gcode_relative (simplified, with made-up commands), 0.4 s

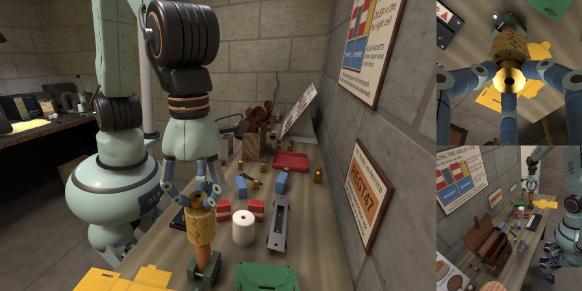R 341 -210 207, 1 0 -100, 22 -97 0, 27, tips 0 -22 146, 19 11 146, -19 11 146. Base. Camera 482 -467 430, -33 86 -40, 94 35 -3

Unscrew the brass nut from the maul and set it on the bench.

G91 G1 X0.0 Y0.0 Z0.0 A0.0 B0.0 C44.3 S12.6
